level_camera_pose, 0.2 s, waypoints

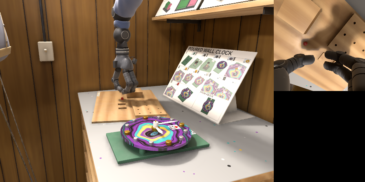R -64 275 969, 1 100 -3, 65 -3 -76, 22, tips 0 -23 159, 15 22 160, -15 22 160. Camera 337, 0 27 96, 100 0 0
R484569492501600497565497424022t500500500i500500500m500500500

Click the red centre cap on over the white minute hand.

R481573501501600498565498424022m500499500
